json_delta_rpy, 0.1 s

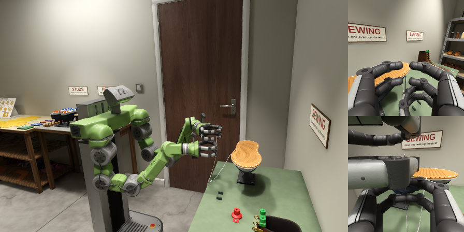R 669 -12 1001, 95 31 0, 31 -95 0, 0, tips 18 -7 131, 18 5 131, -18 6 130, -18 -6 130. L 669 -16 1075, 78 -63 0, -63 -78 0, 11, tips 19 13 131, 18 -14 130, -18 -14 131, -18 14 130. Base. Camera 890 -1037 1444, -40 89 -24, 92 40 -5

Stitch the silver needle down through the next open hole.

{"left": {"grip": 0.02}}
